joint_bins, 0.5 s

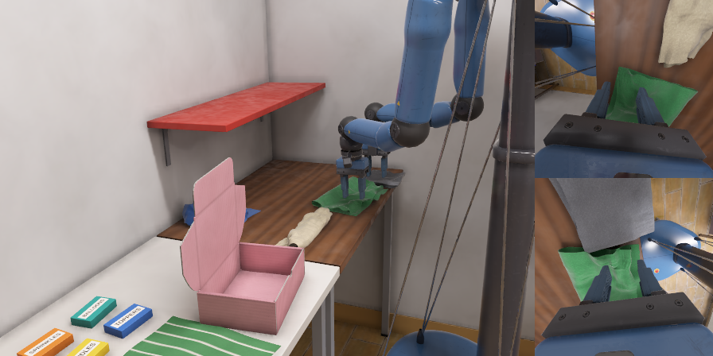R joints 8 -9 97 -1 -90 -100, 363 -256 70, -4 0 -100, -100 -4 4, 47. L joints -39 4 83 2 -89 -49, 358 -22 66, -5 0 -100, 100 4 -5, 47. Torso joints 841. Base. Camera -228 1458 642, 50 -81 -31, -86 -51 -5

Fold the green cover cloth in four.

121 120 144 134 130 198 151 132 142 121 129 121 61 140 128 128 128 128
